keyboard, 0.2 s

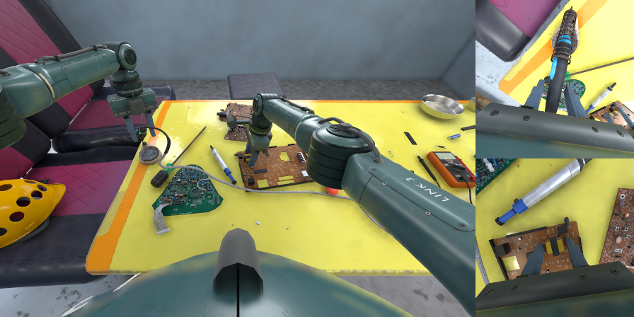R 42 543 496, -18 98 -4, -17 1 98, 44. L -275 417 471, 3 97 -23, 83 10 55, 40. Base. Head 0 48. Camera 1163, 0 74 67, 100 0 0

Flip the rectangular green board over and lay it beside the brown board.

R> f1 L> f2
